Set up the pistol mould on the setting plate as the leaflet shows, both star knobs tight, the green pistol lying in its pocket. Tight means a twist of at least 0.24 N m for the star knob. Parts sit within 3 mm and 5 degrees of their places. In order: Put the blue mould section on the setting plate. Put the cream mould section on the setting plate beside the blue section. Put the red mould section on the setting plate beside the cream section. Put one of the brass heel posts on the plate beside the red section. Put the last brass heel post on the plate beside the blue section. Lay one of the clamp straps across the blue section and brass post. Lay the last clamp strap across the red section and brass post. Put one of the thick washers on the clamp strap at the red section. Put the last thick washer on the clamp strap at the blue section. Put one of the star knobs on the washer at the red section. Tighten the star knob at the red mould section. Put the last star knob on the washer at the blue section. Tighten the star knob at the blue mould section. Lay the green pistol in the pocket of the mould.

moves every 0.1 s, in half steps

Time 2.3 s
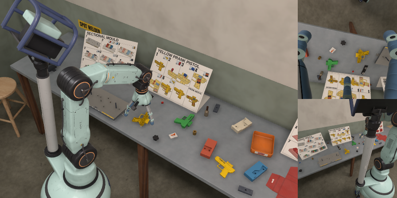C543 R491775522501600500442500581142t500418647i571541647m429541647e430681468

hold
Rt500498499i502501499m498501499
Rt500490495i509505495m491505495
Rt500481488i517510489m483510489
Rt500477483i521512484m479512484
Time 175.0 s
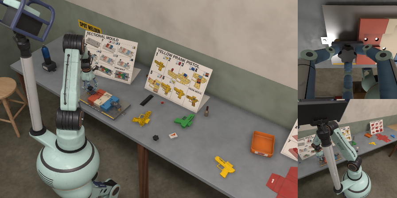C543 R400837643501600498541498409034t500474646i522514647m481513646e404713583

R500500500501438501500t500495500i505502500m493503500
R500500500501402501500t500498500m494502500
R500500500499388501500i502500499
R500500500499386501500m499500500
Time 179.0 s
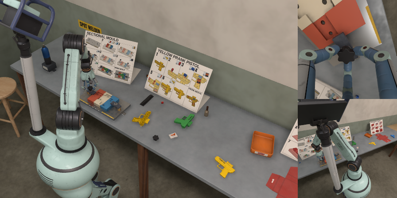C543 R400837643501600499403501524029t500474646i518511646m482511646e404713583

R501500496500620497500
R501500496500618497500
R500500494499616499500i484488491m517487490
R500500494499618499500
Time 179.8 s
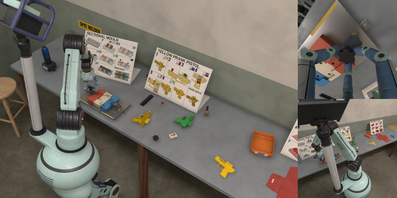C543 R401837643501600499545500589029t500475646i518512646m482512646e405713583

R497500494500620500500i484486491m517485490
R497500494499620499500
R496500496499616499500m518485489
R494500495500618497500
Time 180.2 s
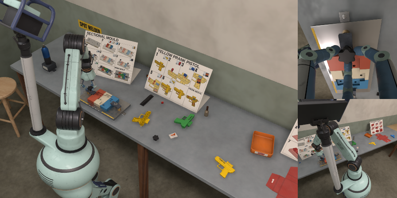C543 R401838643501600499598499519029t500475646i518512646m482512646e405713583

R494500497500618497500
R494500497500616500500
R496500499500618500500
R494500500501620499500
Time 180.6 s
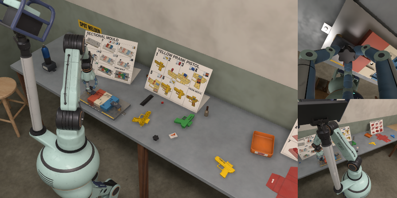C543 R401838642501600499577499436029t500475646i519511646m483512646e405713583

R494500500500608497500t500510496i487491493m512489493
R496500502500558500500t500503499i496497498m503497498
R497500503500510500500t500499500i501501500m499501500
R499500501500490500500t500497500i502502500m497502500
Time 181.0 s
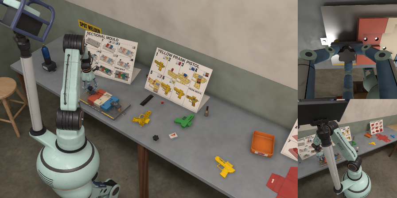C543 R400838642501600499538498407032t500474646i521512647m482513646e404713583

R497500500500476500500t500496500i503502500m496502500
R499500501500438503500
R500500500500402503500t500501500i502500500
R500500500499390501500t500501500m499500500
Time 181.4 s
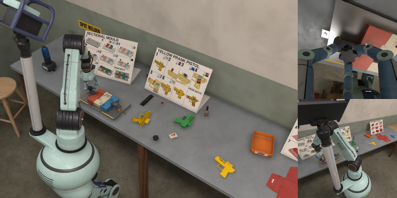C543 R400838643501600499574499433039t500471646i523514647m479515646e404713583

R500500500499382501500i502501500m496501500
R500500500500382503500i502501500
R500500500500382503500t500499500m497500500
R500500500499384501500m498500500
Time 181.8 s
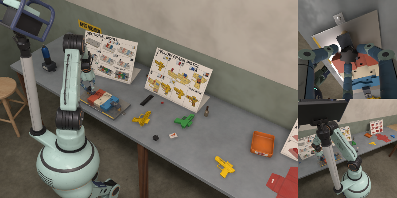C543 R400837643501600499599499515042t500471646i525515647m475516646e404713583

R500500500499386501500
R500500500500386503500m499500500
R500500500500382503500
R500500500499384501500
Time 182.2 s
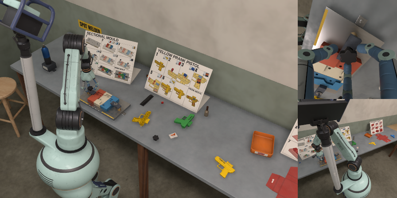C543 R400837643501600499551501586043t500471646i526515647m474515646e405713583

R500500500499384501500
R500500500499384501500
R500500500499384501500
R500500500500384503500
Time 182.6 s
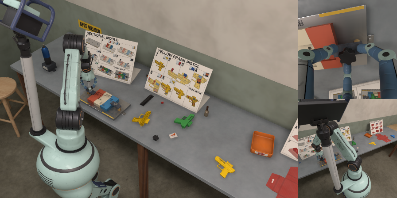C543 R400837643501600499466502594043t500471646i526515647m474515646e404713583

R500500500500382503500
R500500500499384501500
R500500500499386501500
R500500500500384503500
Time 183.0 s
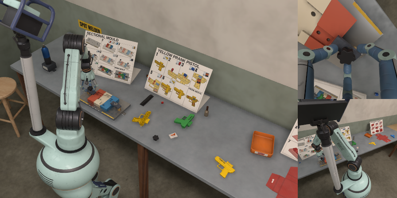C543 R400838643501600498406501533043t500471646i526515647m474515646e404713583

R500500500500384503500
R500500500500384500500
R500500500500384500500
R500500500500384503500
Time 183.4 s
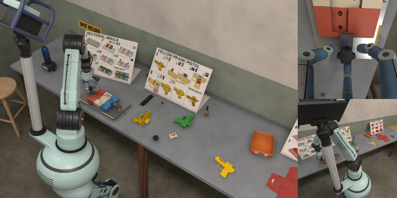C543 R400838643501600499415500448043t500471646i526515647m474515646e404713583

R500500500500382503500t500504500i495497499m504497500
R500500500499384501500i495497499
R500500500499394501500t500504500i496497500
R500500500500440500500t500499500i497498500m504498500
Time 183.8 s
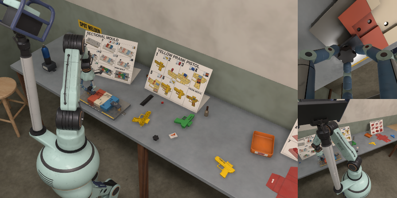C543 R400838643501600498483498401036t500474646i522513646m478513646e404713583

R500500500500478500500i497498500m504498500
Ri501500500m504498500
R500500500m504498500
R500500500500514500500t500502500i496497499m503498499
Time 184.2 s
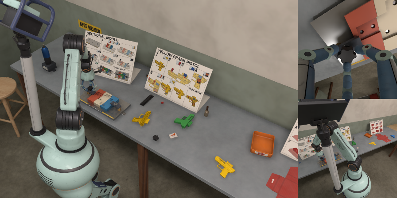C543 R400837643501600498493498400034t500472646i522513647m481511647e404713583

R500500500501556499500t500507498i489493496m509495496
R500500500501596499500t500509497i487492494m511493494
R500500500501614499500t500510496i487493494m513492493
R501500501501618499500t500512495i485493493m514491492
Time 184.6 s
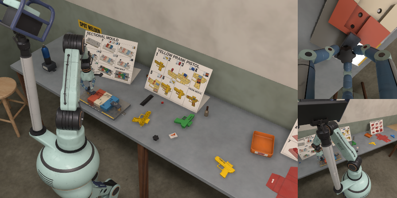C543 R400838643501600499437500423030t500474646i519511646m482511646e404713583

R503500500500620497500t500513495i484492492m516490491
R501500499500618497500t500514494i482491491m517488490
R501500499501616499500i483490491
R503498497501618499500
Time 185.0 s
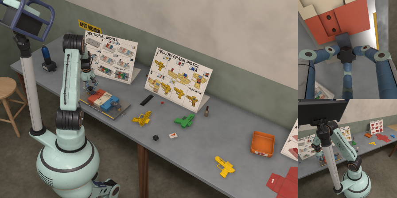C543 R400838643501600499400501501030t500474646i518511646m482511646e404713583

R501498496499620499500
R501500496499616499500
R501500496500616497500
R500498494500620497500
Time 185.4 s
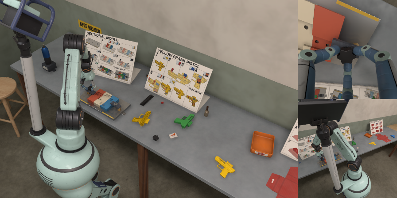C543 R400838643501600499440501580030t500475646i518512646m481512646e404713583

R500498494499618499500
R500500494499618499500
R498500493500618497500
R498500493500620497500t500512495m516485490
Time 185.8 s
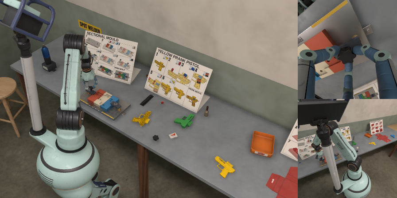C543 R401838643501600499524501597029t500476645i519510646m483515646e404713583

R497500494500620500500
R497500494500612500500i480495491m515480489
R497500494499582499500i479497491m514478489
R499500499500468500500i478499491m512476489
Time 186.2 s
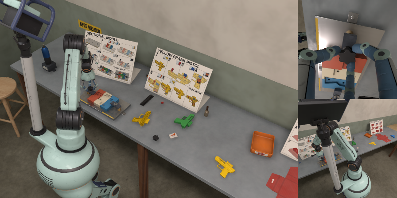C543 R401838643501600499585500552029t500477645i521506646m486518646e405713583

Ri478501491m509475490
R500500497
hold
hold
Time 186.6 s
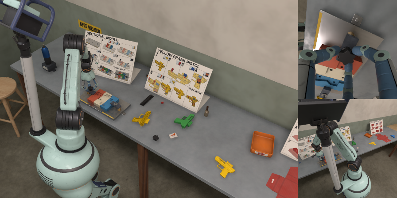C543 R400838644501600499569500573029t500476645i518510645m481514647e405713583

R501500496500514500500t500511496i482499493
R501500496500528500500
R501500496500532500500
R501500496500530500500i482501493m513477489
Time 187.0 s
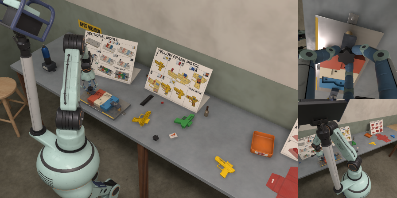C543 R400838644501600500581500559029t500476645i519508645m483516646e405713583

R500500494500524500500
R500500500500498500500t500512495i481505493m512475489
hold
hold
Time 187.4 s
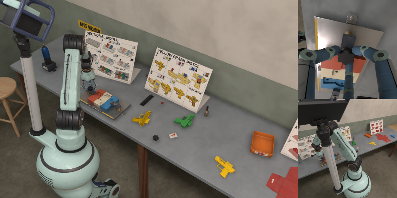C543 R400838644501600500582499558029t500476645i517509645m482515646e405713583

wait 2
R500500497t500510496i485502494m515482490
Rt500504498i494500498m506493497
Rt500499500i501500500m499500500
Rt500497500i502502500m497500500
Rt500495500i503503500m495501500
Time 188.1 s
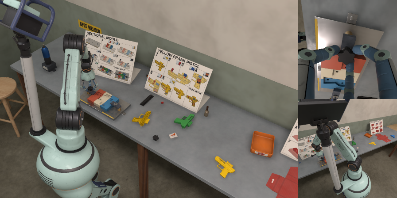C543 R400838644501600500582500558033t500474645i520509646m481517647e405713583

Rt500492501i508507500m490502500
Rt500495501i509507501m491501500
Ri506504501m494500500
Rm498499500
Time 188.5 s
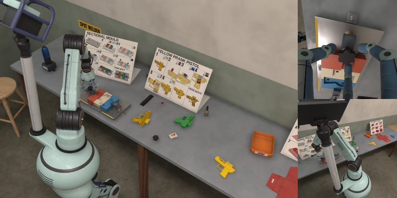C543 R400838643501600500582500557049t500467646i527516646m473518647e405713583

Rm499499500
hold
Rm500499500
hold
R500498500
R501474499
R504446496500498500500
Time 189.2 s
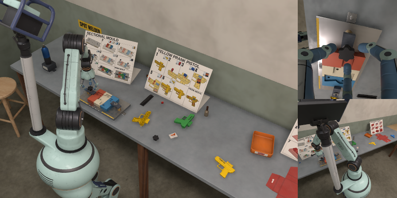C543 R401834643501600500582499558050t500467646i529516647m471517647e405712582

R533446471500494500500
R569460438500488500500t500498500i502501500m498501500
R592478419500486500500
R598494413499484501500
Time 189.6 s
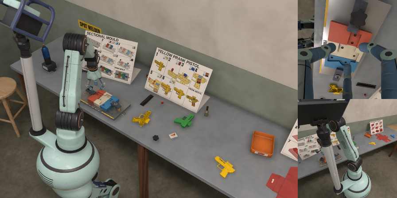C543 R416826630500600501576499564053t500466646i530517647m470517647e410704569

R596502412497484500500
R598504413499484499500
R599506412499484499500
R598506413499484499500
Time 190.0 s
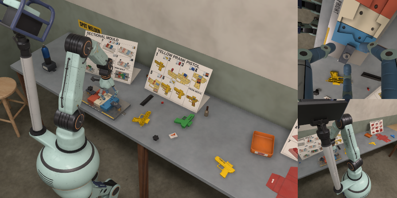C543 R438827610500600500568500574054t500465646i530517647m470518647e416699559

R599506412499482499500
R596504412499482499500
R598504413499484499500
R598506413499484499500
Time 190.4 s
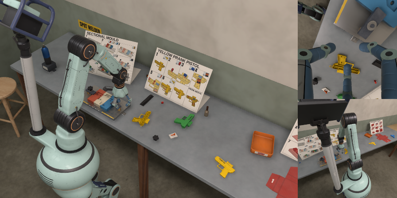C543 R459828591499600500558500582054t500465646i530517647m470518647e422698552

R599506412499484499500
R600506411499484499500
R601506413499484499500
R599506412499484499500
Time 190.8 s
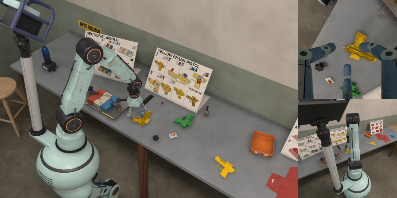C543 R480829572499600501547500588054t500465646i530517647m470518647e431699547

R598506413500484497500
R600506411498482496500
R601510413497484497500
R595516419499484499500
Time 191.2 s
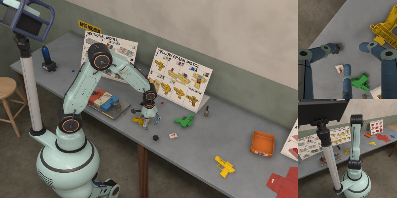C543 R502831552499600501536500593054t500465646i530517647m470518647e443703543

R566530441499488499500
R534542469
R514532488
R504512498
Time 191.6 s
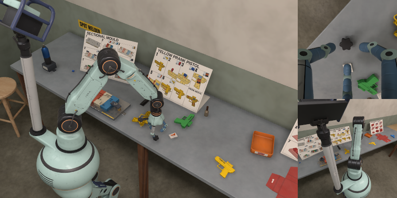C543 R509837546500600500532500595054t500465646i530517647m470518647e452709540

hold
hold
R501520499500494500500
R501540496500490500500
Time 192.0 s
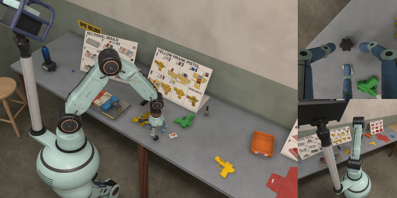C543 R509840546500600500529500596054t500465646i530517647m470518647e454710541

R501546496500494500500
R500544497500496500500
R500538500
R500532500
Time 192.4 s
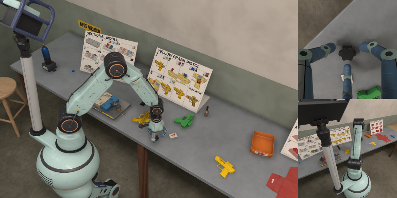C543 R509850546500600500527500596054t500465646i530517647m470518647e459715542

R500518500
hold
R500500500
R500500500
Rt500504500i495498500m504497500
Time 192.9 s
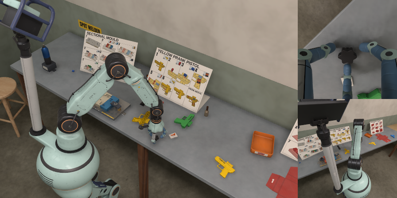C543 R509851545500600500527500596054t500465646i530517647m470518647e461717542

hold
Rt500504500i495497500m504498500
Rt500504500i496497500m505498500
Rt500504500i496497500m505498500
